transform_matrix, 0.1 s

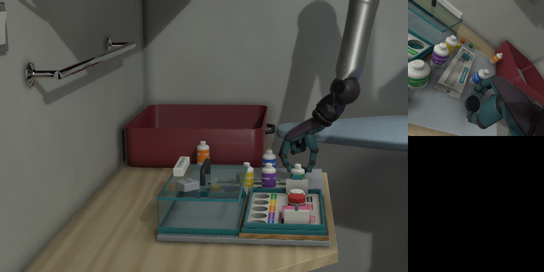R 464 -102 50, 0 0 -100, 99 16 0, 34, tips 15 21 124, 24 70 125, 6 69 125, -10 40 59, -21 40 54. Base. Camera -86 1557 541, 44 -87 -23, -90 -44 -2
matrix: -0.161 0.987 -0.003 0.464 0.987 0.161 -0.001 -0.102 0.000 -0.004 -1.000 0.050; gripper: 0.034; thumb: 0.015 0.021 0.124; index: 0.024 0.070 0.125; middle: 0.006 0.069 0.125; ring: -0.010 0.040 0.059; little: -0.021 0.040 0.054
base: 0.000 0.000 0.000

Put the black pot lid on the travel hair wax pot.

matrix: -0.256 0.966 -0.024 0.454 0.967 0.256 -0.011 -0.066 -0.004 -0.026 -1.000 0.099; gripper: 0.019; thumb: 0.016 0.030 0.123; index: 0.024 0.065 0.124; middle: 0.006 0.065 0.124; ring: -0.010 0.041 0.058; little: -0.021 0.040 0.053
